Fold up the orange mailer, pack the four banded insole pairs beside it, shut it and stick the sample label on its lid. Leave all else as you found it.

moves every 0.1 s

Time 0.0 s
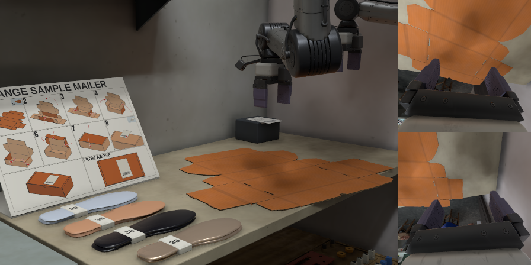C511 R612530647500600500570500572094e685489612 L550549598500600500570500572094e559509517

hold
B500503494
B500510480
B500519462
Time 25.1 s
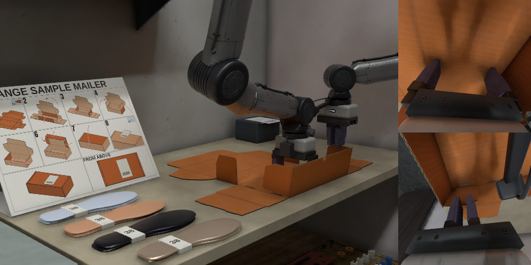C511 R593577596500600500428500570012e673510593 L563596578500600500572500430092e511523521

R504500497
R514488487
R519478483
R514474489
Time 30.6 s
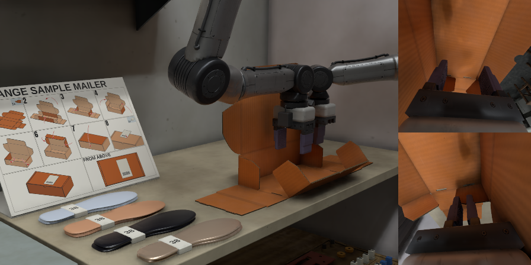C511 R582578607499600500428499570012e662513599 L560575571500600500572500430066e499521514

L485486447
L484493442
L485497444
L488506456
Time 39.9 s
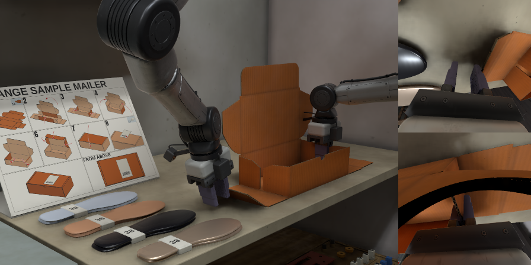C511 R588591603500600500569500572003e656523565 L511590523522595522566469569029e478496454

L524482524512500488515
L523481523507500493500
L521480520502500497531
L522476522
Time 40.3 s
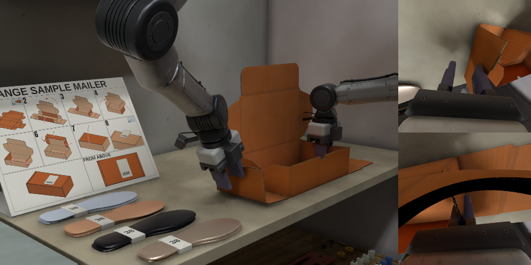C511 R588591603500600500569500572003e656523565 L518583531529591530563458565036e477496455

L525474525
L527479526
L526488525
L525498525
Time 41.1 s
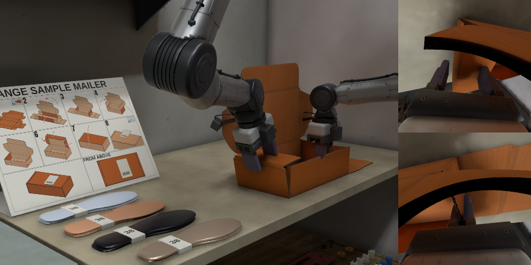C511 R588591603500600500569500572003e656523565 L540578553526593526564463567060e493513468

L514510514485500515486
L507512507482500519500
L501513501481500519474e521516535
L496517495487500513500
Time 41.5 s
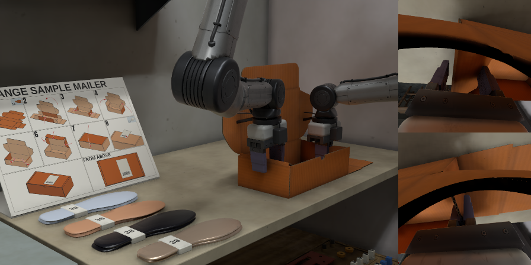C511 R588591603500600500569500572003e656523565 L542582556505600505569493572060e504521482

L492520493494500505468
L491520491
L492516492500500500460
L495509494500500500465
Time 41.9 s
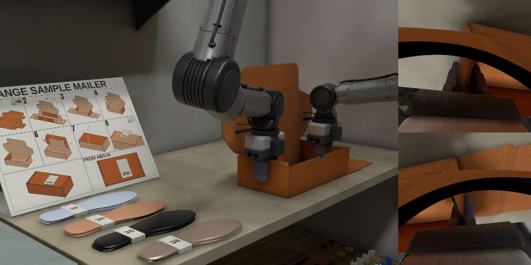C511 R587591603500600500569500572003e656523565 L540589554501600500569499572022e504522483

hold
hold
hold
hold
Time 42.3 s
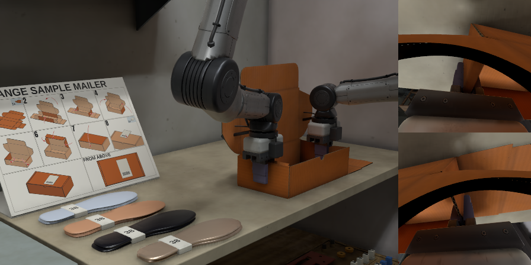C511 R587591603500600500569500572003e656523565 L539590553500600500569500572009e504521482

hold
hold
hold
hold
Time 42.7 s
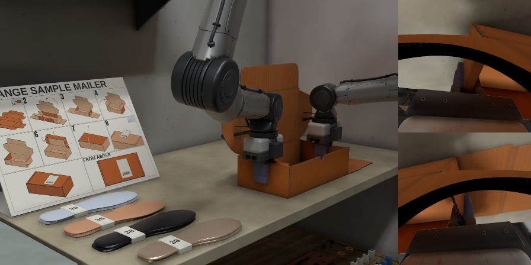C511 R587591603500600500569500572003e656523565 L539590553500600499569500572008e504521483

hold
hold
hold
hold
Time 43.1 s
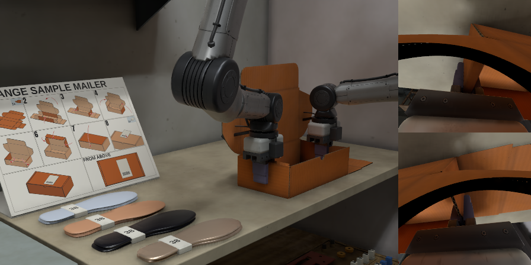C511 R587591603500600500569500572003e656523565 L539590553500600499569500572008e504521483

L500503500501500500509
L500505500
L500508500
L500510500
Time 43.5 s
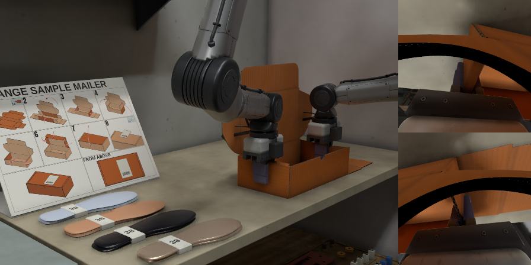C511 R587591603500600500569500572003e656523565 L539590553500600500569500572009e504521483

L500513500
L500513500499500500509
L500514500
L500514500
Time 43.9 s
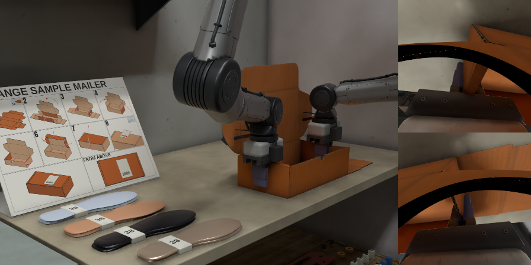C511 R587591603500600500569500572003e656523565 L539592553500600500569500572010e505522483

L500515500
L500516500
hold
L500515500
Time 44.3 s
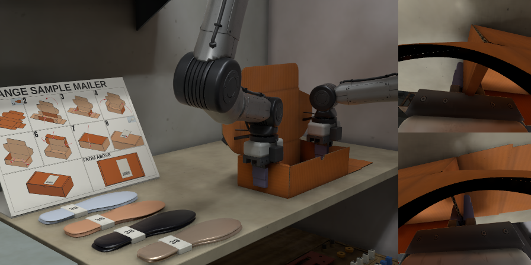C511 R587591603500600500569500572003e656523565 L539592553500600500569500572010e505522483

L500511499
L500508499
L500507500
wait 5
R500501500500500500513 L500508500500500500490
hold
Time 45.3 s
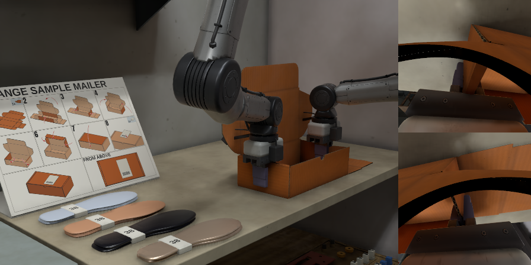C511 R587591603500600500569500572003e656523565 L539592553500600500569500572010e505522483

hold
hold
hold
hold
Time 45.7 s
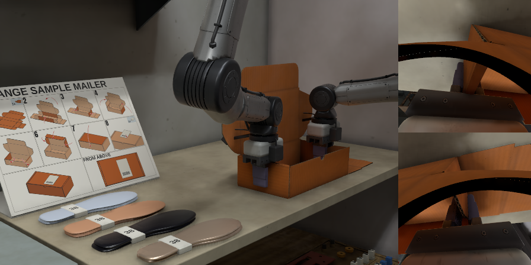C511 R587591603500600500569500572016e656523565 L539592553500600500569500572009e505522483

R501497501
R501486501
R502472501
R502455501
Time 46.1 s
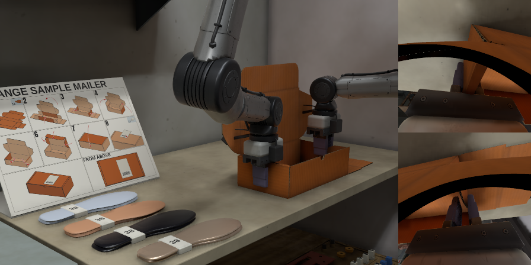C511 R587585603500600500569500572016e658523565 L539592553500600500569500572009e505522483

R504446503500500500514
R515457515
R529478529
R540501540
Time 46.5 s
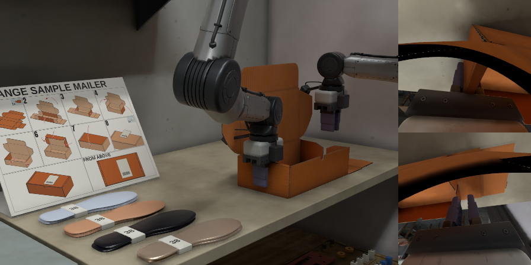C511 R595569611500600500569500572018e664520568 L539592553500600500569500572009e505522483

R543517543
R542528542
R540532540
R537533537
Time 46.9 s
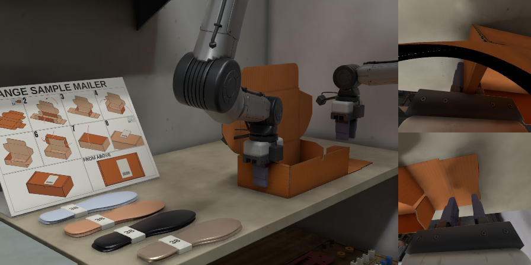C511 R611581628500600499569500572030e672516576 L539592553500600500569500572009e505522483

R534531533
R527525526
R520518520
R512509510
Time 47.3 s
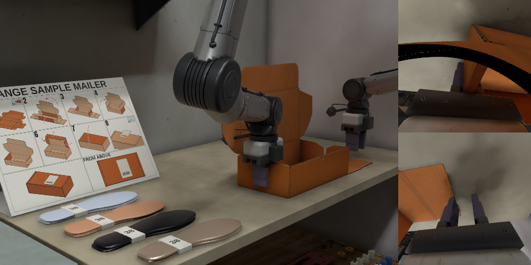C511 R620590637500600499569501572030e672514582 L539592553500600500569500572009e505522483

R505503504
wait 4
R501499501
hold
hold
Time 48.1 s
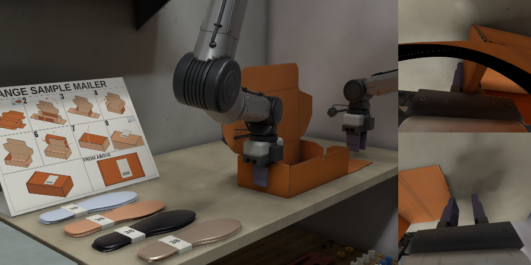C511 R621590638500600500569500572030e672514582 L539592553500600500569500572009e505522483

hold
R501509501
R500518501
R499517500
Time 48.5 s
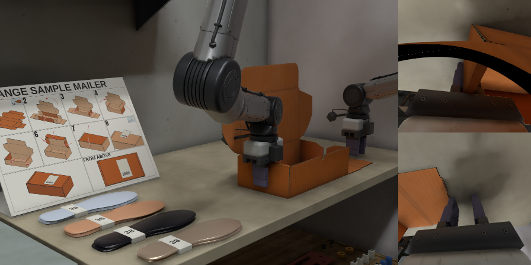C511 R621595638500600500569500572030e671515582 L539592553500600500569500572009e505522483

R499510499
R496504496
R493499493
R494492493
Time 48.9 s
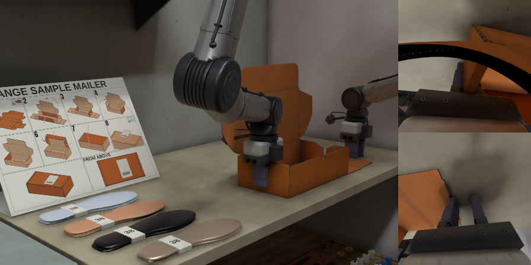C511 R620596637501600501569499572028e669516582 L539592553500600499569501572009e505522483

R494486493
R493482492
R492482491
R490481489
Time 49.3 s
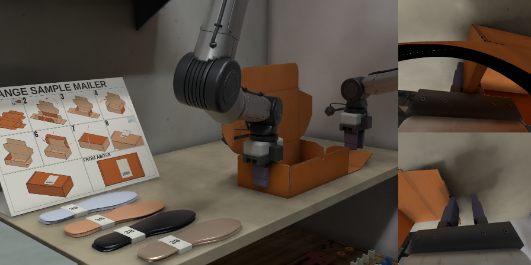C511 R618588636501600501569499572028e672515581 L539592553500600499569501572009e505522483

R488481487
R485482484
R484485483
R484489483
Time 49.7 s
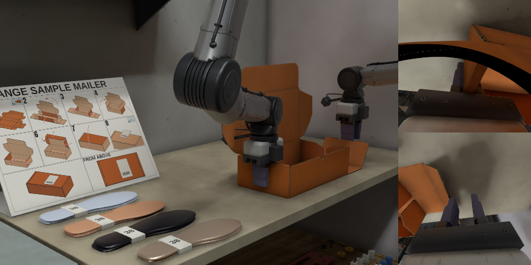C511 R614580631501600500569499572029e673514579 L539592553500600499569501572009e505522483

R486493486
R497496497
R510501510
R522510521
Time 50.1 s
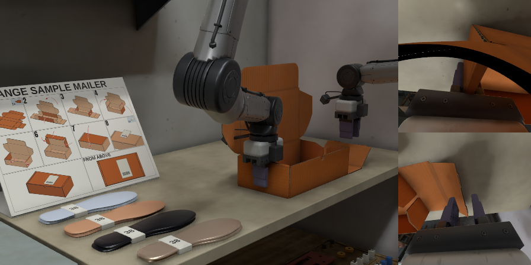C511 R614579631500600500569500572030e674514579 L539592553500600500569500572009e505522483

R525519525
R520527519
R510531510500500501500
R500528498495500505500
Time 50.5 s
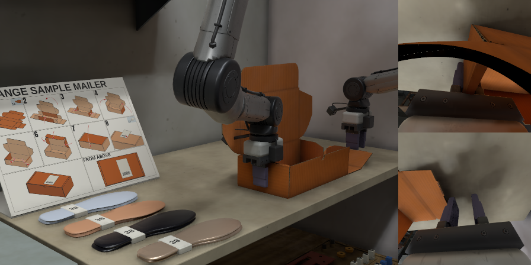C511 R620591638499600499569502572030e673514582 L539592553500600500569500572009e505522483

R492519492489500511500
R488501488485500515500e495502500
R484487484483500517500
R479482478485500516500
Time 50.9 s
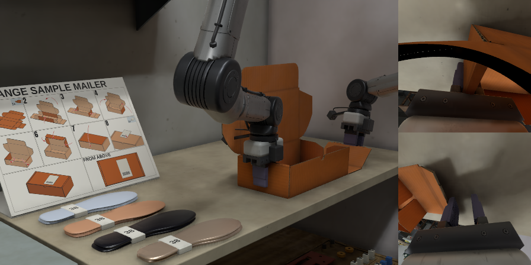C511 R615590633479595478566531569029e671515583 L539592553500600499569501572009e505522483

R476483475488500512515
R478482477493500507500
R481480479497500503531
R478476477
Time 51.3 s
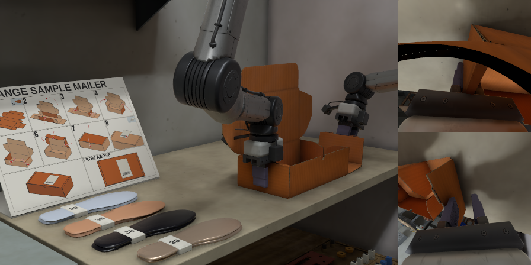C511 R607582624470591470563542565032e671515580 L539592553500600500569500572009e505522483

R475474474
R474480473
R476488475
R475498474
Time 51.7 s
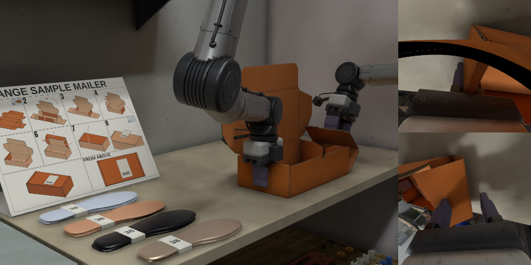C511 R597575613470591470563542565060e671516575 L539592553500600500569500572009e505522483

R475504474500500499500
R475508474502500498500
R476508476505500495500
R480509480510500490500e481509484
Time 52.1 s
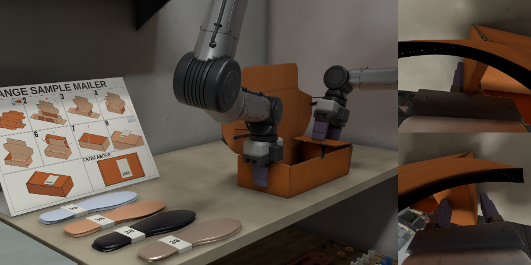C511 R586578603475593474565536567060e665520569 L539592553500600500569500572009e505522483

R487509486514500485486e480508486
R494511493518500482500
R500513499519500481474
R504517504513500487500
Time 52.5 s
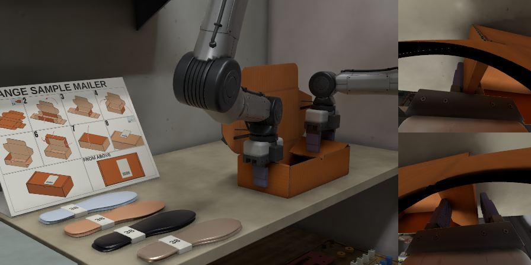C511 R584582600498600498569503572058e657522564 L539592553500600500569500572009e505522483

R507520507506500495468
R510520509501500499500
R509516508500500500460
R507509506500500500465
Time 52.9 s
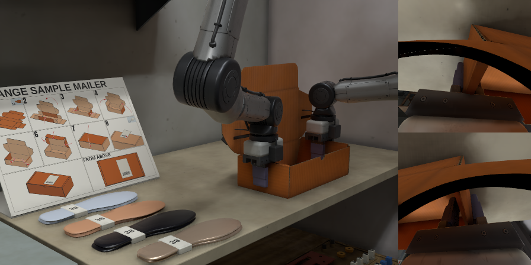C511 R586589602499600500569501572023e656523565 L539592553500600500569500572009e505522483

hold
hold
hold
hold
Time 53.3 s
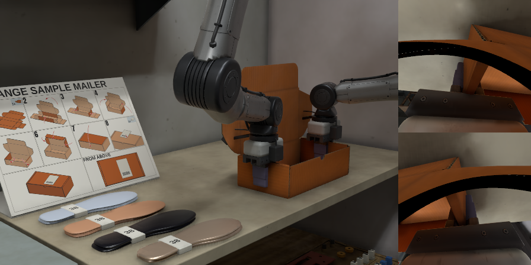C511 R587590603500600500569500572009e657523566 L539592553500600500569500572009e505522483

hold
hold
hold
hold
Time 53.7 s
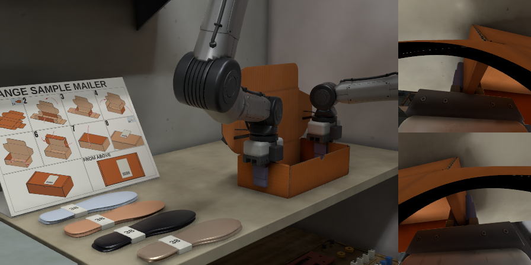C511 R587590603500600500569500572008e657523566 L539592553500600500569500572009e505522483

hold
hold
hold
R500501499499500500509 L500508500500500500509
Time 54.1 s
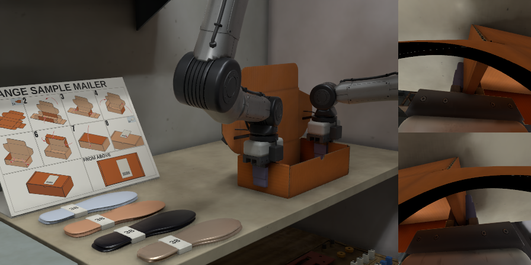C511 R587590603500600501569500572008e657523566 L539592553500600500569500572009e505522483

R500503499 L500509500
R500505499 L500510500
R500507499
R500510499 L500512499
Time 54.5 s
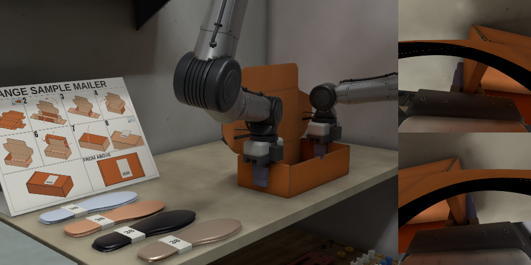C511 R587591603500600500569500572009e657523566 L539592553500600500569500572009e505521483

R500511499500500500509
R500513499 L500513499
R500513499 L500514499
R501514499 L500515499
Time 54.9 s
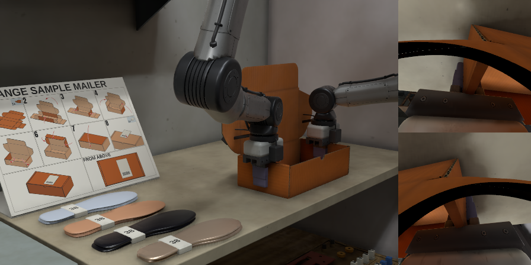C511 R587592603501600500569499572010e656523566 L539592553500600500569500572010e505521483

R501514499 L500516499
R501515499
L500517499
R501515499499500501500
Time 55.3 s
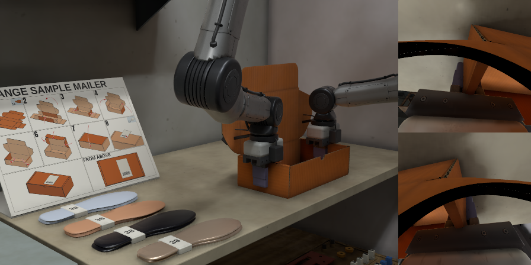C511 R587592604501600501569499572010e656523566 L539592553500600500569500572010e505521483

hold
hold
hold
hold
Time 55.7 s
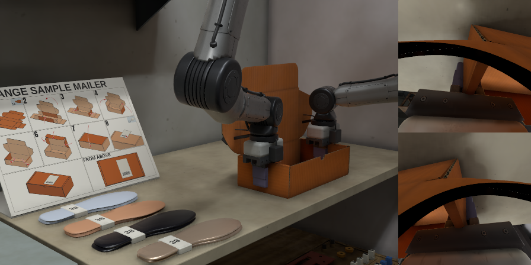C511 R587592604500600500569500572010e656523566 L539592553500600500569500572010e505522483

hold
R501515499500500501514 L500516499500500499514
hold
hold
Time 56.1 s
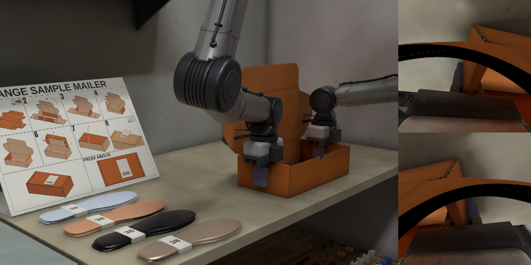C511 R587592604500600501569500572021e656523566 L539592553500600500569500572010e505522483

hold
hold
hold
R502515499499500499500
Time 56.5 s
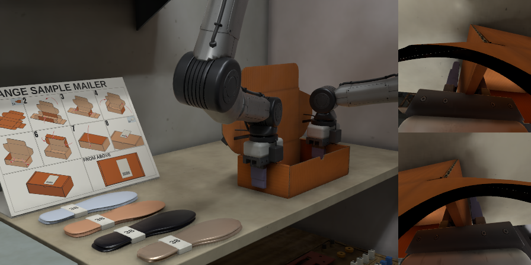C511 R587592604499600501569500572024e656523566 L539592553501600501569498572024e505521482

hold
hold
R502504499 L499500498
R502491499 L499482498e494498499
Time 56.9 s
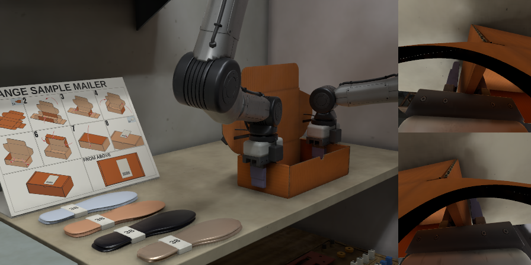C511 R587592604500600500569500572024e656523566 L539591553501600501569499572024e505522482

R501473498 L500459499e489495497
R500457500500498501500 L497443496500500501540
R499452502500490501500 L487453480500500501540
R501453502500479502511 L478471461499502500540
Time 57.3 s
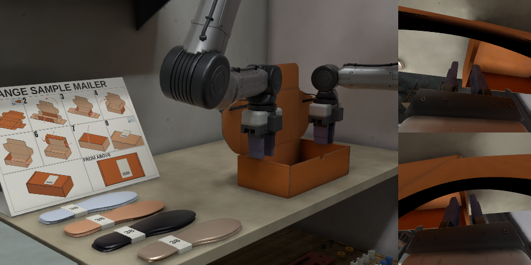C511 R587577604499600501565500576024e660522567 L537573550500600501569499572028e499519478

R500454504499466503500 L471489446498513500540
R501454508499456504500 L467499442498525500539
R503454514499452504500 L466505442498532500500
R504455515499451504500 L466507442498533500500e452453475
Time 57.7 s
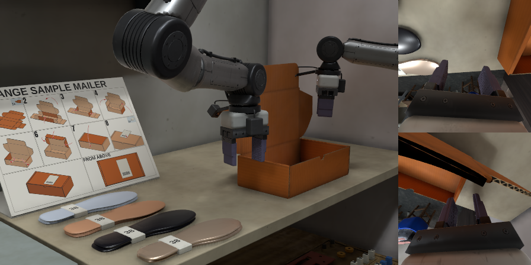C511 R588556608494600498507503600035e668516584 L524571524500600498590501544069e482504462

R504460514499450504500 L466509442498533500500
R503465512499450504500 L465511444498533500500
R503473509499451504500 L465513444498533500500
R502481506499455504500 L466513444498532500500
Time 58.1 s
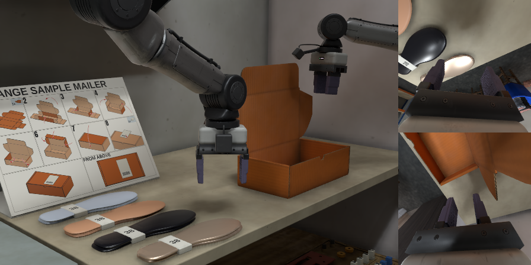C511 R589542612492599492441502581035e673506603 L510576501498600496600502498076e467485454

R501491503500471503500 L465513444498532500500
R500497501500488501500 L465513445498532500500
L466514449498533501500
L469515455498533501500
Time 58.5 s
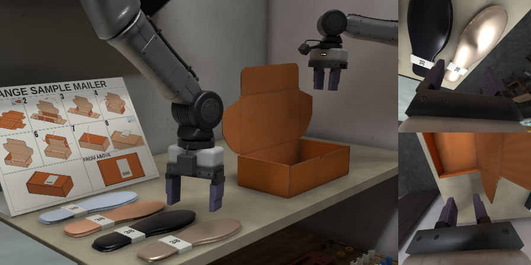C511 R589541612492599490427501569035e674502608 L496581479495600495588502453076e460471450

L473515468498532500500
L479513478498530500500
L488508490498519500500
L496504496499508500500
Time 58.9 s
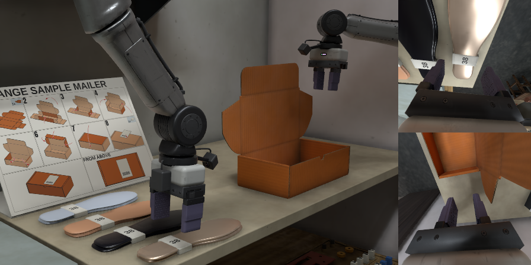C511 R589541612492599490428501569035e674502608 L489585470494600494567500426076e459468450

hold
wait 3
R500501500
L501501501
R500501499
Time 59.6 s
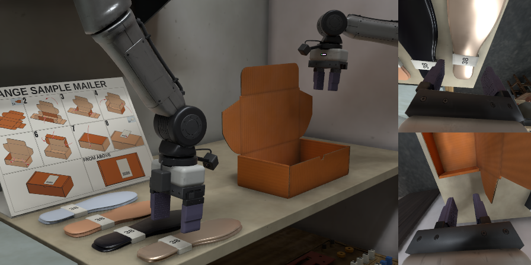C511 R589541612492599490428501569035e674502608 L489585471494600494567500426076e459468451

hold
hold
hold
L500510500500499500500
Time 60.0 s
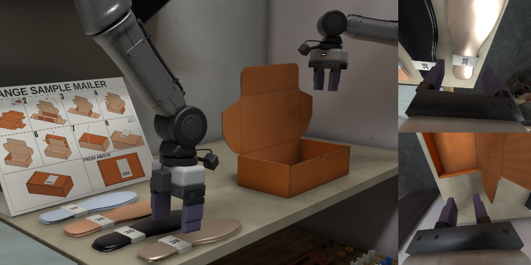C511 R589541612492599490428501569035e674502608 L489586471494600494567500426076e459469451

L500519499
L500524500500499500500
L499521500500499500500
L499515500
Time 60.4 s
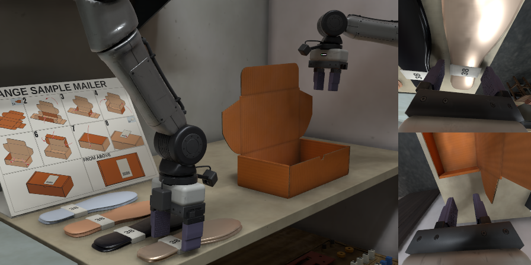C511 R589541612492599490428501569035e674502608 L489595471494600494568500427076e462475451

L500509500
hold
L500501500
hold
L500501499500500500464
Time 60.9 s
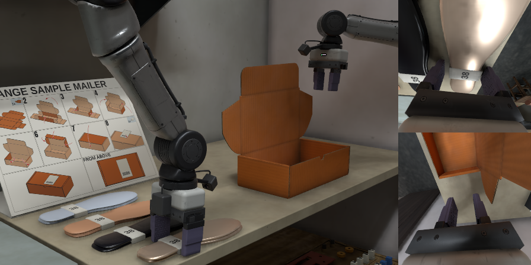C511 R589541612492599490428501569035e674502608 L489596471494600494568500427076e463477452

hold
hold
hold
hold
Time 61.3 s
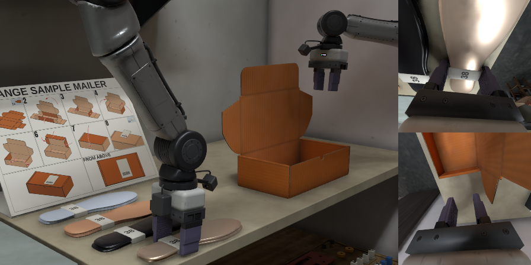C511 R589541612492599490428501569035e674502608 L489596471494600494568500427060e463477452

hold
R500500500
hold
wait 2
L501492500
